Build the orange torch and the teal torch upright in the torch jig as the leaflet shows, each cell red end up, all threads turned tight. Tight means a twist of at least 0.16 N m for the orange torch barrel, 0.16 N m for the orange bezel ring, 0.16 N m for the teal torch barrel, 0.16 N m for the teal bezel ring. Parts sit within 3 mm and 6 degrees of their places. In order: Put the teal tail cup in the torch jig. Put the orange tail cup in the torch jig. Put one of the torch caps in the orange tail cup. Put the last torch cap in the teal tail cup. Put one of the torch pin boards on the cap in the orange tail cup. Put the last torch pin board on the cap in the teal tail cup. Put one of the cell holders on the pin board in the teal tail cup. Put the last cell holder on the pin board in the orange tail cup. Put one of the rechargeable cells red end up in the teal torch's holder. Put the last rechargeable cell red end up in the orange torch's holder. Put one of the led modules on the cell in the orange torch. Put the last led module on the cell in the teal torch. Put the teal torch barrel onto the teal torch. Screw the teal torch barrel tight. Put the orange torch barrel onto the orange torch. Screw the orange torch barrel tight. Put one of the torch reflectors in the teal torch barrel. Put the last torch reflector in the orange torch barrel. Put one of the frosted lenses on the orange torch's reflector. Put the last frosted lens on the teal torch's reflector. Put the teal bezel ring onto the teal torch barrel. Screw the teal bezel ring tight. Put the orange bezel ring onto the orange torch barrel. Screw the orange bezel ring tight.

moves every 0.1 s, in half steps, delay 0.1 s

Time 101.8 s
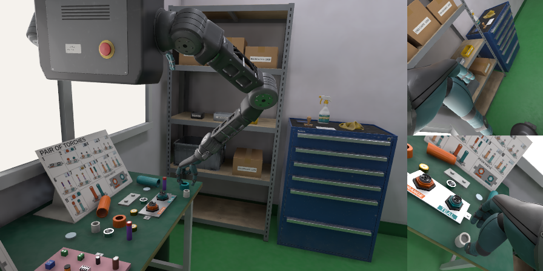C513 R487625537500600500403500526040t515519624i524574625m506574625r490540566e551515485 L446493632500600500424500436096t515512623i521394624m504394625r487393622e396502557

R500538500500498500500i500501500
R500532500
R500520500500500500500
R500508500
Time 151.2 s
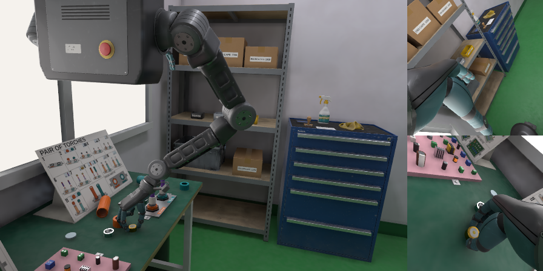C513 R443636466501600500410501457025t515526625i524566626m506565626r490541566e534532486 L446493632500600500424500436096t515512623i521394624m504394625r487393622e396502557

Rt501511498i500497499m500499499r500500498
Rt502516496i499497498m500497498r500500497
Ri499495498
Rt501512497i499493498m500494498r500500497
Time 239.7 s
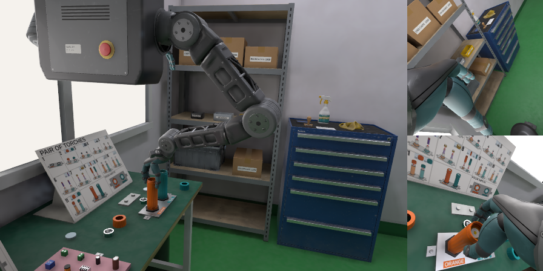C513 R454609501501600501420500560053t515513624i524581625m506581625r490540566e550527453 L446493632500600500424500435096t515512623i521394624m504394625r487393622e396502557

R500500500498416501500
R500500500498418501500
R500500500498416499500
R502498501500408500500
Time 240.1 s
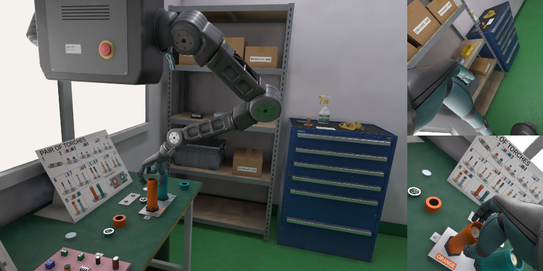C513 R454610501500600500401500513053t515513624i524581625m506581625r490540566e553520472 L446493632500600500424500435096t515512623i521394624m504394625r487393622e396502557

R502498501498402499500
R500500500498398499500
R498500499498394499500
R499500498498390499500
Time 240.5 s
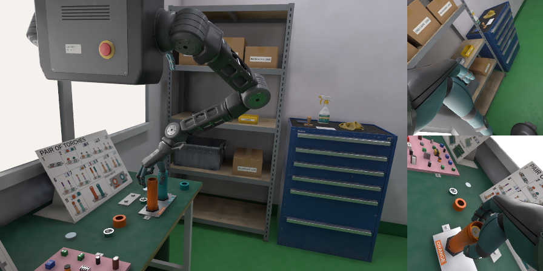C513 R454610501500600501414501448053t515513624i524581625m506581625r490540566e546513496 L446493632500600500424500436096t515512623i521394624m504394625r487393622e396502557

R500498500498390499500e418498580
R500498500498392499500
R500500500499392498500
R500500500499390498500
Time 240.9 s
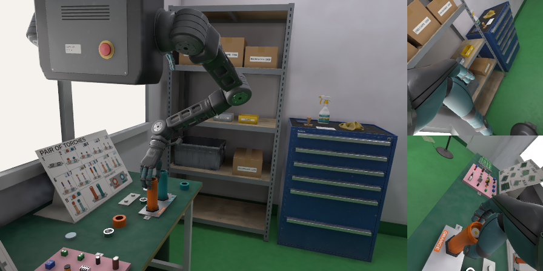C513 R455609501499600500483500401053t515513624i524581625m506581625r490540566e527513515 L446493632500600500424500436096t515512623i521394624m504394625r487393622e396502557

R499500502501390498500e422522525
R501500502501390498500e442546493
R501500498501402498500e453540490
R498498499501438498500
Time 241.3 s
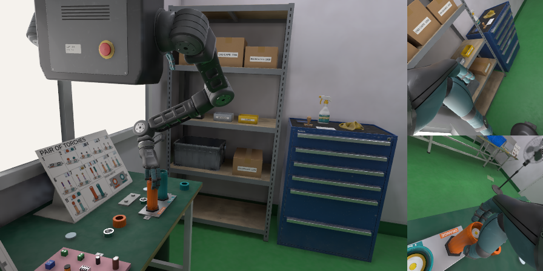C513 R455610501499600499557500418053t515513624i524581625m506581625r490540566e514519516 L446493632500600500424500436096t515512623i521394624m504394625r487393622e396502557

hold
hold
hold
Rt500505500i500495500m500496500
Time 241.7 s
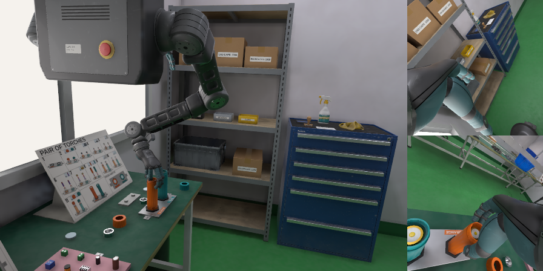C513 R455609501500600500571500429053t515513624i524581625m506581625r490540566e512519517 L446493632500600500424500436096t515512623i521394624m504394625r487393622e396502557

hold
R500500500500502500500t500505500i500495500m500496500
Rt500504500i500495500m500496500
R500500500500502500500t500499500i500495500m500496500
